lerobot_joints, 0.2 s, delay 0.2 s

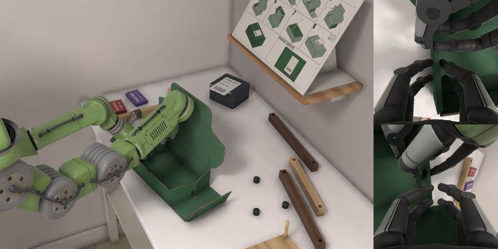R joints -17 41 25 34 65 -102 -40, 655 119 95, 7 60 -80, -2 80 60, 7, tips 18 -11 145, 18 12 147, -18 11 147, -18 -13 147. L joints -7 -30 85 47 25 -78 118, 599 116 49, 57 -12 -81, -6 -99 11, 10, tips 18 13 145, 18 -14 146, -18 -13 146, -18 21 145. Torso joints 700. Base. Camera -39 -1045 1125, 46 66 -59, 82 -57 0
{"right_j1.pos": -16.7, "right_j2.pos": 41.0, "right_j3.pos": 25.2, "right_j4.pos": 34.3, "right_j5.pos": 65.4, "right_j6.pos": -102.4, "right_j7.pos": -39.7, "right_grip.pos": 5, "right_thumb_x.pos": 17.5, "right_thumb_y.pos": -10.9, "right_thumb_z.pos": 145.2, "right_index_x.pos": 18.4, "right_index_y.pos": 11.9, "right_index_z.pos": 146.7, "right_middle_x.pos": -18.4, "right_middle_y.pos": 11.4, "right_middle_z.pos": 147.1, "right_ring_x.pos": -18.4, "right_ring_y.pos": -13.4, "right_ring_z.pos": 147.3, "left_j1.pos": -7.5, "left_j2.pos": -29.5, "left_j3.pos": 84.7, "left_j4.pos": 46.7, "left_j5.pos": 25.1, "left_j6.pos": -78.2, "left_j7.pos": 118.1, "left_grip.pos": 8, "left_thumb_x.pos": 18.4, "left_thumb_y.pos": 12.6, "left_thumb_z.pos": 145.4, "left_index_x.pos": 18.4, "left_index_y.pos": -13.6, "left_index_z.pos": 145.5, "left_middle_x.pos": -18.4, "left_middle_y.pos": -12.9, "left_middle_z.pos": 145.7, "left_ring_x.pos": -18.4, "left_ring_y.pos": 21.3, "left_ring_z.pos": 145.3, "t1.pos": 699.8, "forward.pos": 0.0, "left.pos": 0.0, "turn_left.pos": 0.0}

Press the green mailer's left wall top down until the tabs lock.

{"right_j1.pos": -16.8, "right_j2.pos": 41.9, "right_j3.pos": 21.6, "right_j4.pos": 33.1, "right_j5.pos": 63.7, "right_j6.pos": -99.0, "right_j7.pos": -43.2, "right_grip.pos": 28, "right_thumb_x.pos": 17.6, "right_thumb_y.pos": -38.9, "right_thumb_z.pos": 153.0, "right_index_x.pos": 18.4, "right_index_y.pos": 11.4, "right_index_z.pos": 147.0, "right_middle_x.pos": -18.4, "right_middle_y.pos": 11.1, "right_middle_z.pos": 147.1, "right_ring_x.pos": -18.4, "right_ring_y.pos": -26.5, "right_ring_z.pos": 152.0, "left_j1.pos": -7.3, "left_j2.pos": -28.6, "left_j3.pos": 84.4, "left_j4.pos": 46.0, "left_j5.pos": 25.3, "left_j6.pos": -78.3, "left_j7.pos": 118.0, "left_grip.pos": 10, "left_thumb_x.pos": 18.4, "left_thumb_y.pos": 14.4, "left_thumb_z.pos": 145.9, "left_index_x.pos": 18.4, "left_index_y.pos": -14.0, "left_index_z.pos": 146.1, "left_middle_x.pos": -18.4, "left_middle_y.pos": -14.0, "left_middle_z.pos": 145.7, "left_ring_x.pos": -18.4, "left_ring_y.pos": 24.6, "left_ring_z.pos": 146.6, "t1.pos": 698.6, "forward.pos": 0.1, "left.pos": 0.1, "turn_left.pos": 0.0}
